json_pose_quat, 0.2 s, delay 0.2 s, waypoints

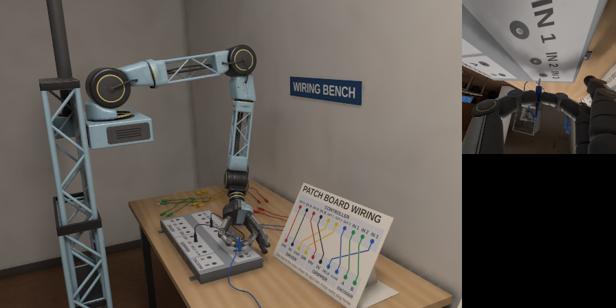R 420 -236 82, -30 -69 -66, 94 -32 -9, 4, tips 0 -16 159, 30 94 177, 0 12 160, -30 94 177. Base. Camera -149 -1488 765, 39 89 -24, 91 -41 -5
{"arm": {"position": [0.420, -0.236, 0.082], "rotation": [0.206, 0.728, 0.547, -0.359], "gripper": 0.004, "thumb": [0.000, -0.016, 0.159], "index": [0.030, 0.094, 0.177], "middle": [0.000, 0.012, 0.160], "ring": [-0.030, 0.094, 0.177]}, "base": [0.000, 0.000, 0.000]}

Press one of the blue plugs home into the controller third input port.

{"arm": {"position": [0.422, -0.235, 0.080], "rotation": [0.215, 0.733, 0.543, -0.349], "gripper": 0.000, "thumb": [0.000, -0.009, 0.155], "index": [0.030, 0.095, 0.177], "middle": [0.000, 0.002, 0.155], "ring": [-0.030, 0.095, 0.176]}, "base": [0.000, 0.000, 0.001]}
